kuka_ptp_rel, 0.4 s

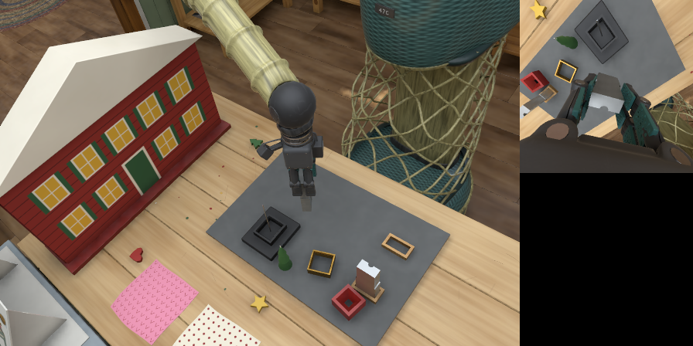R joints 109 11 69 95 108 71 -52, 692 161 182, 1 1 -100, -76 -65 -1, 43. Torso joints 649. Base. Camera 1079 629 992, -32 -54 -78, -72 67 -17

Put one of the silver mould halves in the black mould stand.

PTP_REL {A1 1.98, A2 5.39, A3 -2.81, A4 -0.69, A5 1.64, A6 -0.13, A7 13.73}
GRIP(32.4)
